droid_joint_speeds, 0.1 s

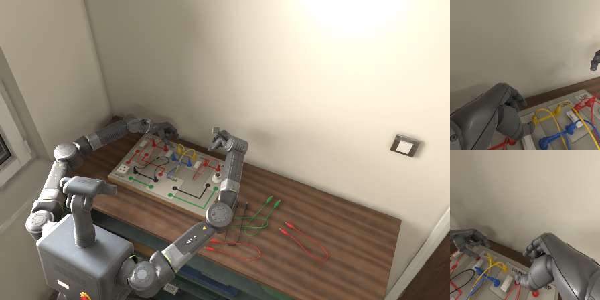R joints 109 25 -80 42 115 -61 17, 733 -122 1022, -11 63 -77, 98 18 0, 22, tips 15 21 124, 15 73 126, 6 44 74, -10 40 66, -21 39 59. L joints 104 28 -88 57 106 -43 33, 738 87 939, -1 -64 -77, -100 5 -3, 22, tips 15 -21 125, 15 -72 126, 6 -43 74, -10 -40 66, -21 -39 59. Torso joints 168. Base. Camera -383 -727 2364, 61 30 -74, 45 -89 2

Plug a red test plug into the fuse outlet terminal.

[0.02, 0.04, 0.03, -0.04, 0.01, -0.06, -0.06, 0.80, -0.002, 0.037, -0.007, 0.003, -0.042, 0.000, 0.000, 0.000, 0.000, 0.000, 0.000, 0.000, 0.000, 0.000, 0.000, 0.21, 0.09, 0.09, -0.16, 0.18, -0.33, -0.20, 0.80, -0.001, -0.036, 0.000, 0.003, 0.012, 0.001, 0.000, 0.000, 0.000, 0.000, 0.000, 0.000, 0.000, 0.000, 0.000, -0.004, 0.000, 0.000, 0.00]
